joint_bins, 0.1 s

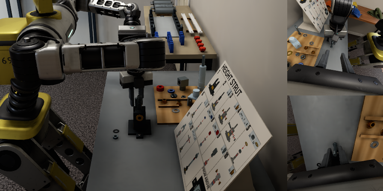R joints 91 -3 -107 98 -91 73 -5, 313 87 55, 0 0 -100, 96 27 0, 22. L joints 112 97 -119 122 -42 67 -78, 300 241 189, -1 -82 -57, -100 1 1, 37. Torso joints 334. Base. Camera 308 -1038 669, 3 89 -46, 100 -3 0

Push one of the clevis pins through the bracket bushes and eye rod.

128 128 128 127 128 128 128 50 128 128 128 128 128 128 128 85 128 128 128 128
